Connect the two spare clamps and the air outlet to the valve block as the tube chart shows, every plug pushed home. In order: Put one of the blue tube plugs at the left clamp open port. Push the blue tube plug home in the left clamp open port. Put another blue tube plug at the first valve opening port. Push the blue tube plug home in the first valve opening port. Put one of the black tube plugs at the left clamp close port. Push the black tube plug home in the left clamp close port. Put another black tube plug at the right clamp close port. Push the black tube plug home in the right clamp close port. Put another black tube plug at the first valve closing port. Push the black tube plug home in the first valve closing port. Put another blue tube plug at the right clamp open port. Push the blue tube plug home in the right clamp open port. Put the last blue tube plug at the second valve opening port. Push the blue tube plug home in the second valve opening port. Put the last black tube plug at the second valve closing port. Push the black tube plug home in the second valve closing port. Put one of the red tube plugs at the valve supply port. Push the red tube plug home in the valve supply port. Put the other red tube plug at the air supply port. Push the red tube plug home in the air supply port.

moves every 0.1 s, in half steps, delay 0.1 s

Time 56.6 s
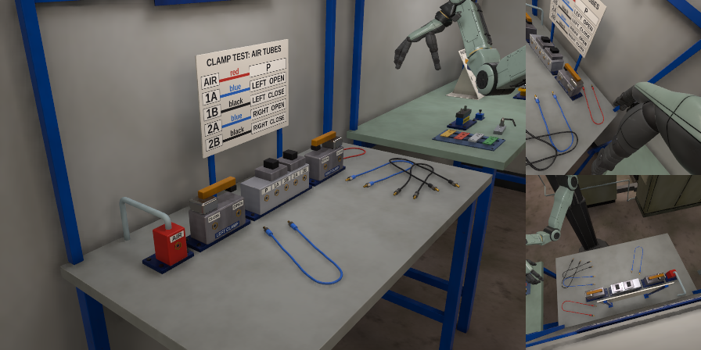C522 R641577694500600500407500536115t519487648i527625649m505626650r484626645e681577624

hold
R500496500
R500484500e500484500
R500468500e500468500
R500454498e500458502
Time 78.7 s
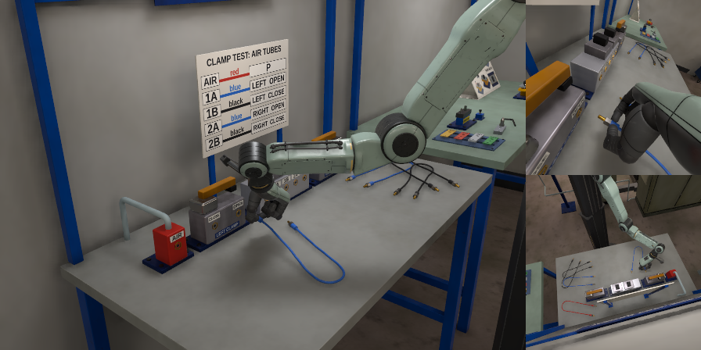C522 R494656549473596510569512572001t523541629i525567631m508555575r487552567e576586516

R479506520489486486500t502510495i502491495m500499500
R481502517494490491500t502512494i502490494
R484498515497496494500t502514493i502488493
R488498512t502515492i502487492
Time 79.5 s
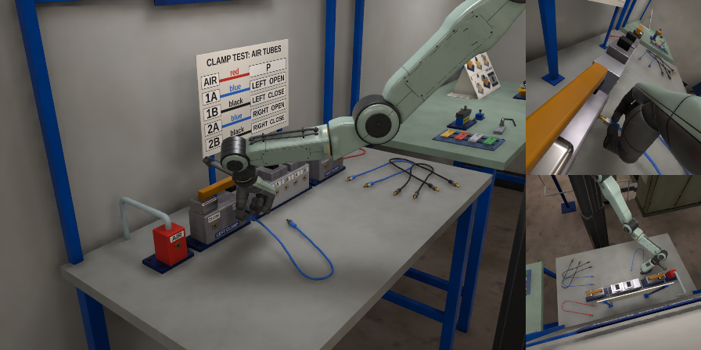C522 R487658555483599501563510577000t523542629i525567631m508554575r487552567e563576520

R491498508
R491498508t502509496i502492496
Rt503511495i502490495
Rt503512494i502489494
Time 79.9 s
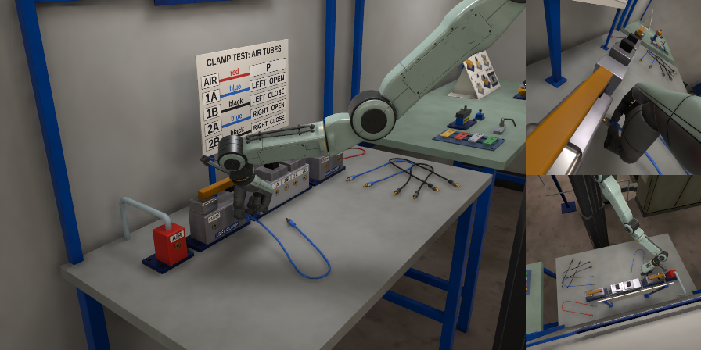C522 R485657556483599501563510577000t522542629i525568631m508554575r487552567e561574521

Rt503514493i502487493
Rt503515492i503486492
Rt503516491i503485491
Rt503517491i502484490
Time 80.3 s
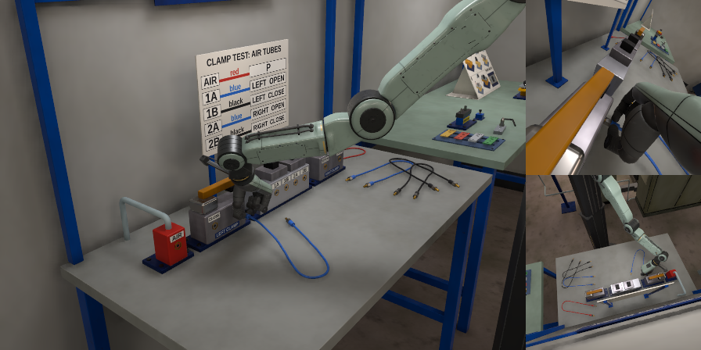C522 R485657557483599501563510577000t523542629i526567631m508554575r487552567e561574521

Ri500483490
hold
hold
hold
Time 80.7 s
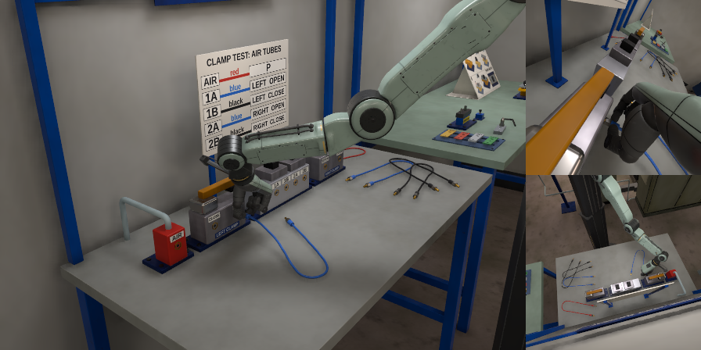C522 R485657557483599501563510577000t522542629i525567632m508554575r487552567e561574521

hold
hold
hold
hold
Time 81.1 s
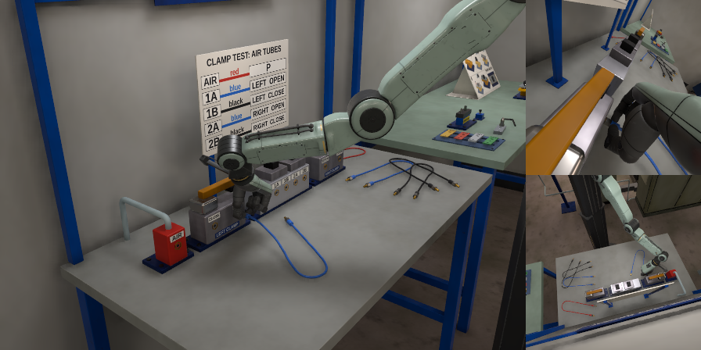C522 R485657557483599501563510577000t522542629i525567632m508554575r487552567e560574521

hold
hold
R500502500t504515492i503485491
R504504497t501507497i501493497
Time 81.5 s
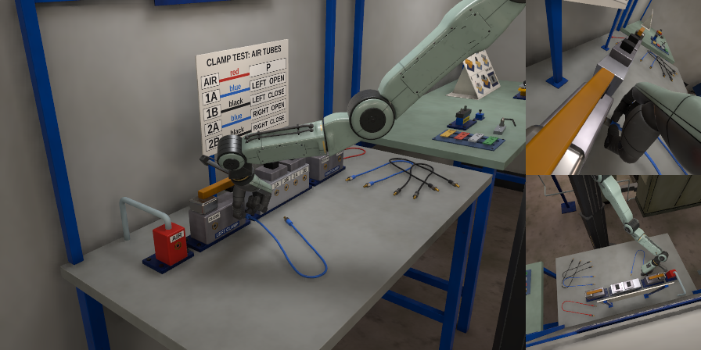C522 R485657557483599501563510577000t522542629i525567632m508554575r487552567e561574521

R509506490502504502500t500499500i500499500
R516510485503510504500i500501500
R521508480503514504500
R521506480503514504500t499499500i500502500
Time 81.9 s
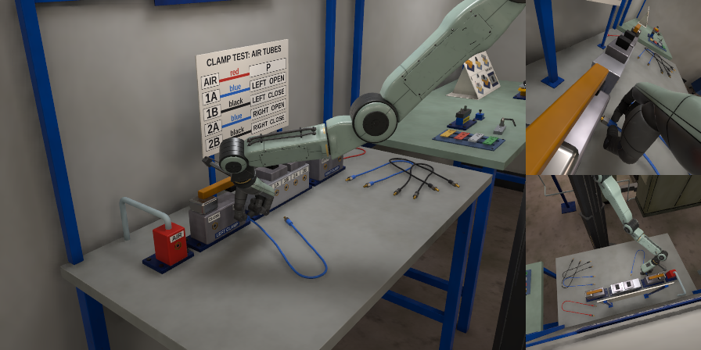C522 R487658555481598503567510574002t523540629i524568632m508554575r487552567e562576520

R513504490502508502500t499498500i500502500
R504500497i500503500m500500501r500499501
Rt500499500i499503499m500499507r500498506
Rt501501500i500502499
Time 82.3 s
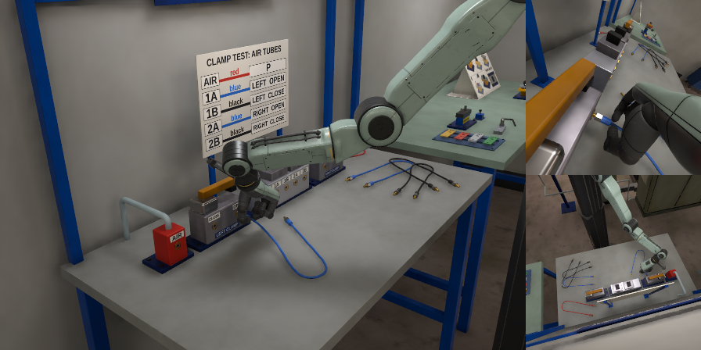C522 R489659553480598506570510571004t522539629i524571632m508554576r487551568e565578519

Rt500504500i500496499m500499512r500498511
R498500500t501507500i501495500
Rt500506500i501495500
Ri501495500
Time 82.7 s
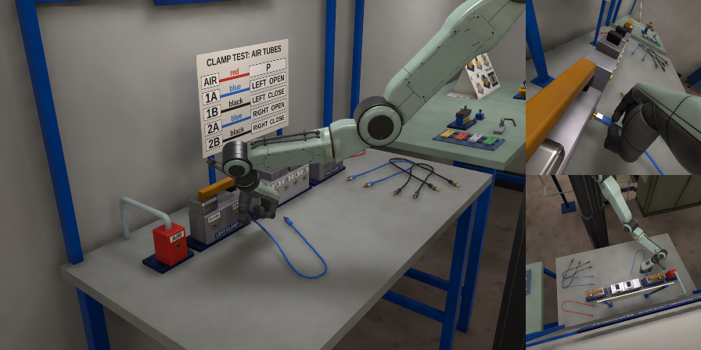C522 R489659553480598506570510571000t522542629i524569631m508552588r487548579e564578519

Rt500504500i500495500
Ri500494499
Rt500501499i500498499
Rt501509494i502490494m500500498r500500498
Rt502514492i503486491m500500496r500500496
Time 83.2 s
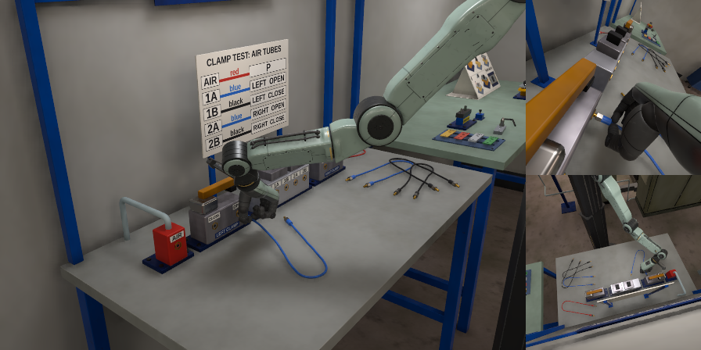C522 R489659553480598506570510571000t522545630i524566632m508552589r487548580e564577519

hold
Rt501511494i502489494m500500496r500500496
Rt501513493i502488493m500500496r500500497
R496500503t502515492i503486492m500500496r500500497
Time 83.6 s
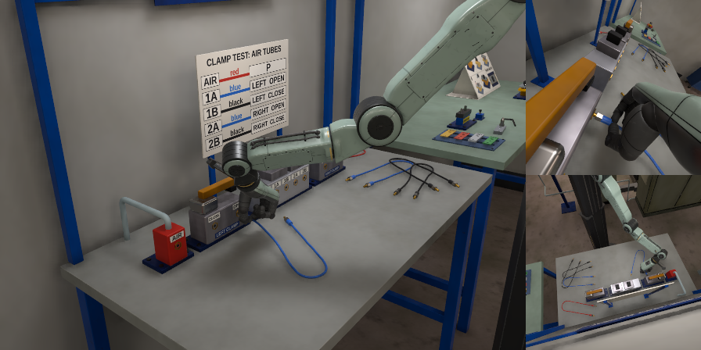C522 R489659553480598506570510571000t522546629i525564631m508552585r487548576e564578519

R493498505t501511494i502489494m500500496r500501497
R489496508t502513493i502488493m500500496r500501497
R486496511t502515492i503486492m500500496r500501497
R484496513t503517490i504484490r500501497
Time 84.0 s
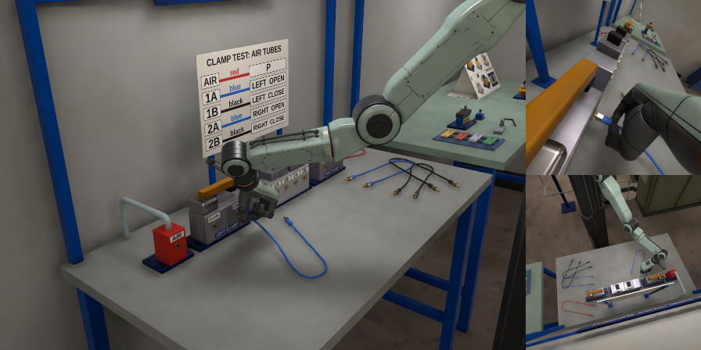C522 R489659553481598506570510571000t522546629i525564631m508552580r487549572e563577519

R482496515t503519489i504482489m500501498r500501497
R480496515t503520487i504480487r500501498
R484498513t504521486i505480486m500501499r500502499
R486500512m500501499
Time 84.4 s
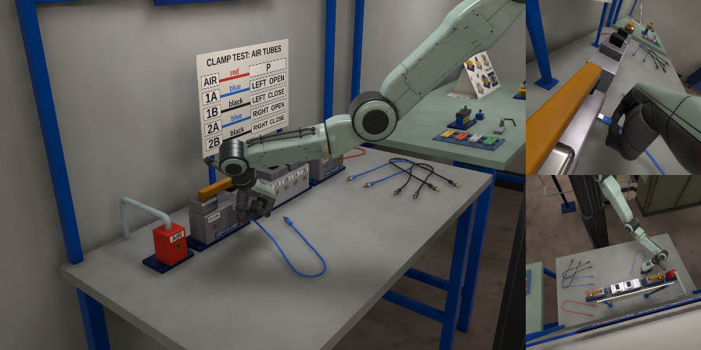C522 R487659554481598506570509571000t522547629i525564631m508553577r487550568e561574520

Rt504521487
hold
hold
R493500507
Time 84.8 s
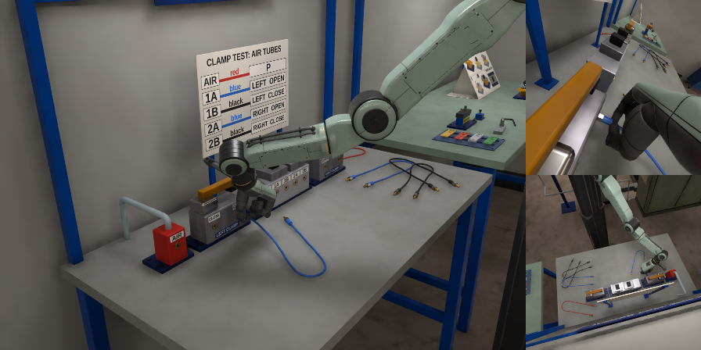C522 R487659554481598506570510571000t522547629i525564630m508554576r487552568e561574520

R500500502
R504500497
R507500495
hold
